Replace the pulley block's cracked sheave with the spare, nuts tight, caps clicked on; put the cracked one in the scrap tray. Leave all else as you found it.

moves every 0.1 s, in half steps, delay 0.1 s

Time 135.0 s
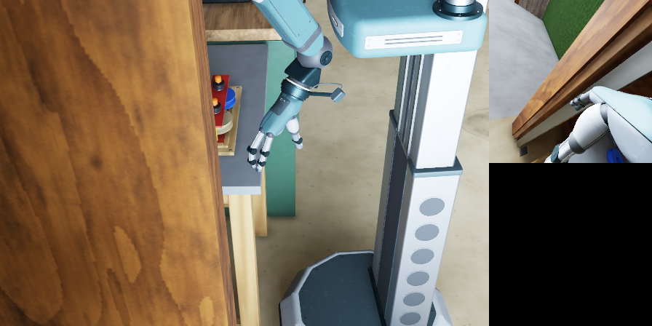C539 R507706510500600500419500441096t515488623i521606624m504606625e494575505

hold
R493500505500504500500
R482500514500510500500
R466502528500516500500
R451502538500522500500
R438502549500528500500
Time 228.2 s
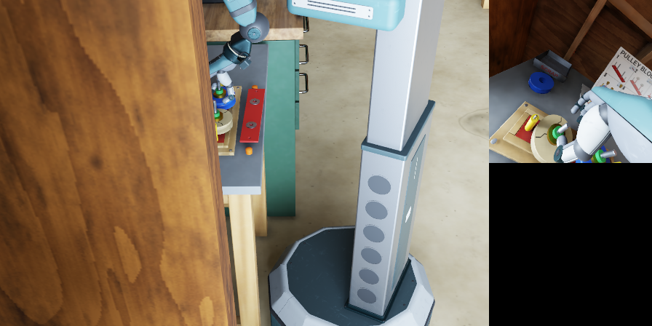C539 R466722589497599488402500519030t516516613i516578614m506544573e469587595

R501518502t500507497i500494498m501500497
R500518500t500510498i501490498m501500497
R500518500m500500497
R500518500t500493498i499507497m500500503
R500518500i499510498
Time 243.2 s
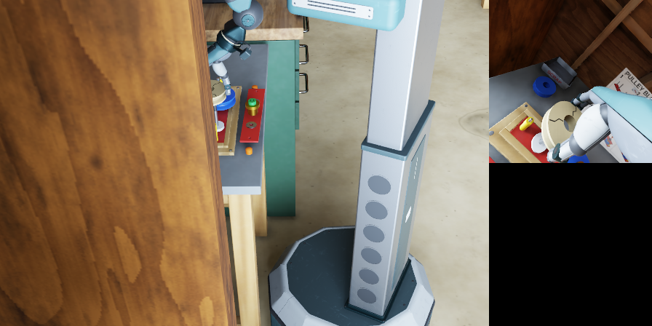C539 R462712588500600500400500500081t515499625i524597626m506592626e473573592

R419504474500492500500
R403504468500492500500
R395504465500492500500
R393504464500492500500
R393504464500492500500
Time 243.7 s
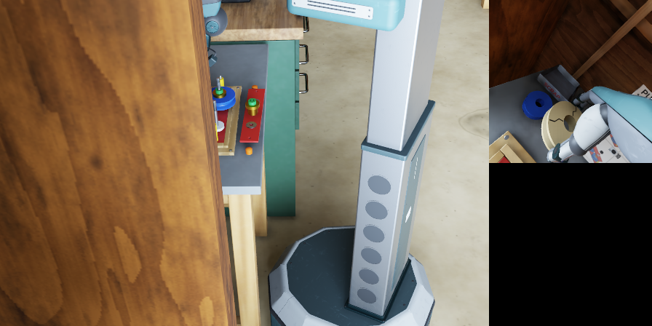C539 R437713580500600500400501493080t515499625i524597626m506592626e473573586

R395504463
R395504463499496503500
R393504464499494503500
R394504465
R394504465500496500500
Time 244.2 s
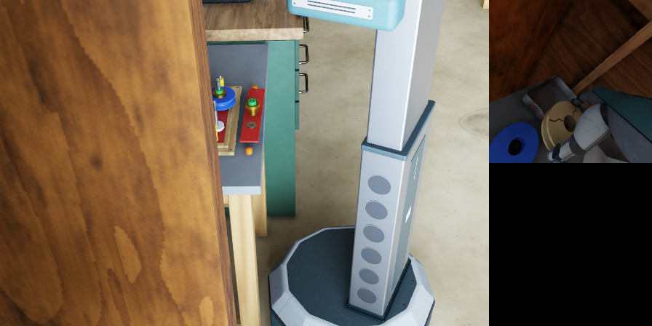C539 R409715571501600500401501488080t515499625i524597626m506592626e471581582

R395508463501496502500
R400516465501496502500
R419538474
R442558482499498503500
R472560490
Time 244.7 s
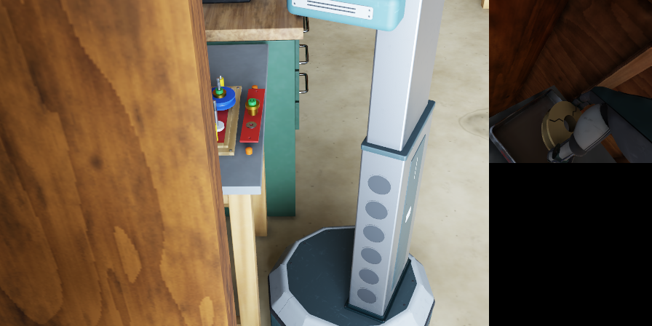C539 R386722563501600500401501485080t515499625i524597626m506592626e469602579

R490546498
R500524500
hold
hold
hold
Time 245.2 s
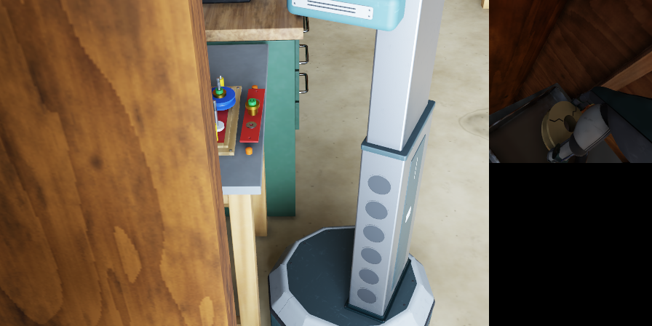C539 R385729562500600500401500485080t515499625i524597626m506592626e470609579

R503514501
R503528501
R505542502
R503542503
R503536503
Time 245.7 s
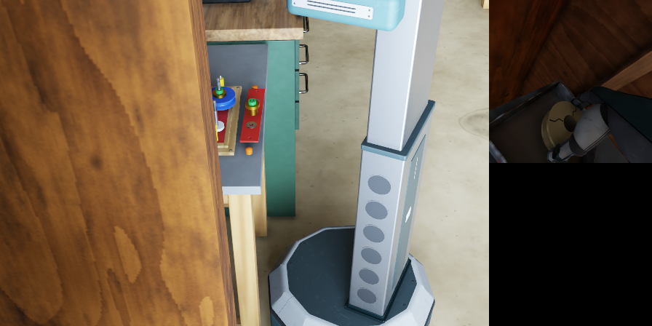C539 R386736563500600500401500485080t515499625i524597626m506592626e471618580

R501524502
R500516500
R500512500
hold
hold
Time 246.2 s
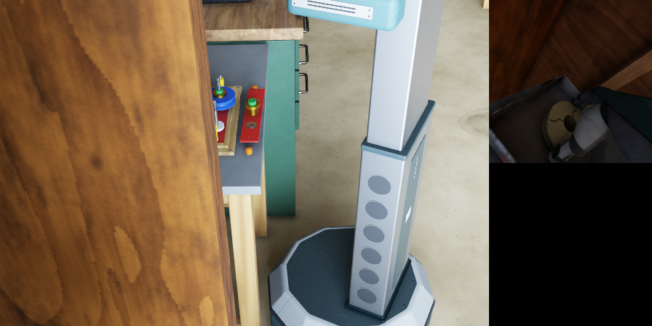C539 R386740563500600500401500485081t515499625i524597626m506592626e473623580

R503500501500500500500
hold
hold
R500502500t500515501i500494501m500490499
Rt500505501i500498501m500496500
Rt500499500i500501500m500501500
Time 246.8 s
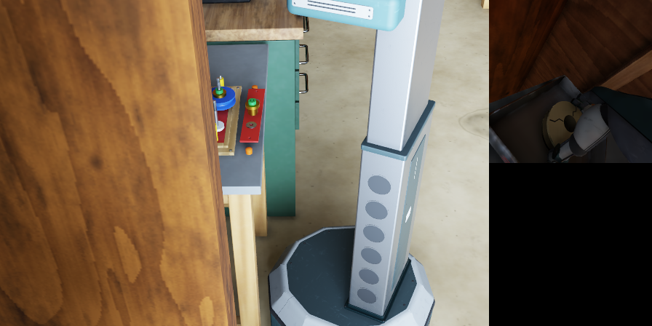C539 R386740563499600500401499485083t515498625i524598626m506592625e473623580

Rt500497500i500503500m500504500
Rt500496500i500504499m500506500
Rt500492499i500505499m500514500
R501500502t500492498i500504499m500511500
Ri500504498
Rt500499500
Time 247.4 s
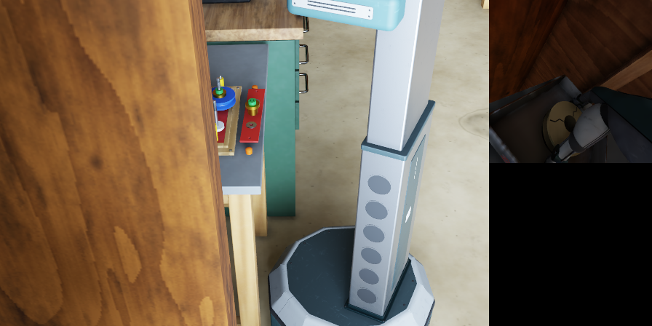C539 R386741563500600500401500485096t515488623i524605625m506606626e473623580

Ri500501500
hold
hold
R500480500
R500456500
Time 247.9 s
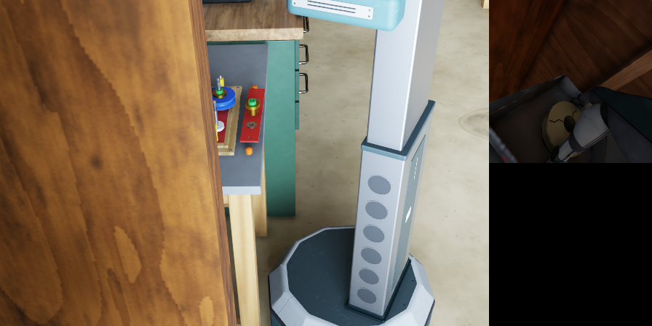C539 R386741563500600500401500485096t515488623i524606624m506607626e472621580

R498426501
R500410500
R500404500
R506410499
R524430500
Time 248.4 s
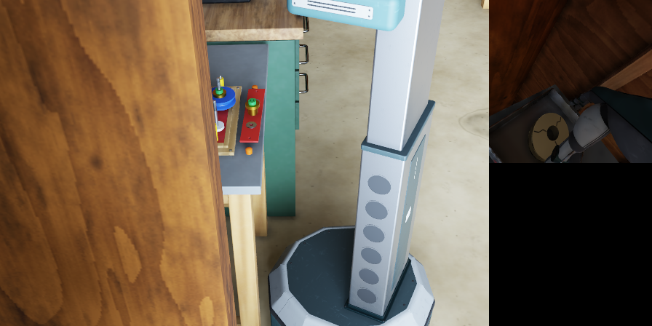C539 R386720563499600500401499485096t515488623i524606624m506607626e469597579

R546454500
R572478501501498497500
R592492502
R605498500499496498500
R609500501
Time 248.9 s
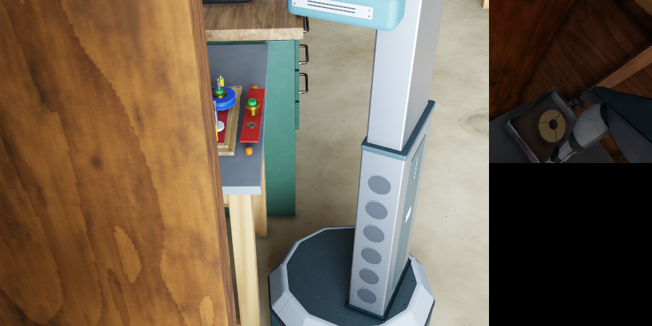C539 R402712563500600500401500484096t515488623i524606624m506607626e472580578

R603502501500496500500
R590508502
R568526501501498497500
R544548501501498497500
R522568499
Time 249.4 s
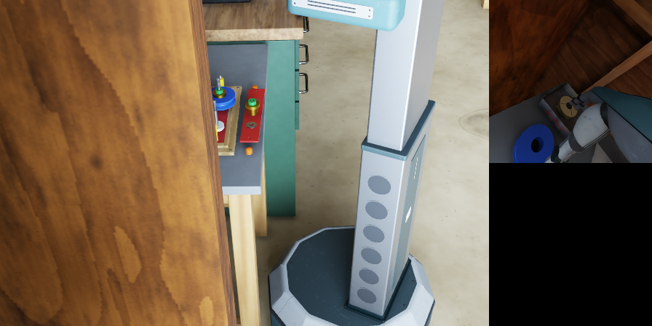C539 R425715564500600500402500481096t515488623i524606624m506607626e473578576

R506576499
R502566499
R500548500
R500524500
hold
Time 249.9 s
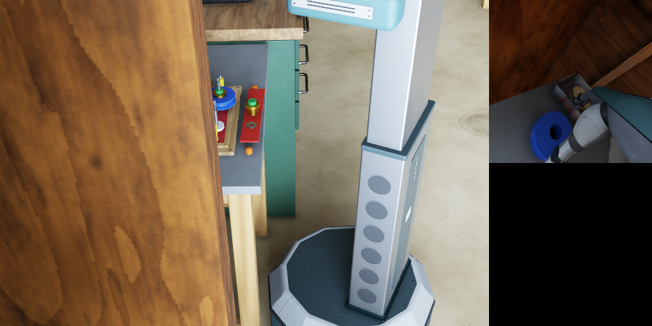C539 R427731563500600500402500481096t515488623i524606624m506607626e470592576

R500500500
hold
R500502500
R501510502
R502520504
R502526504
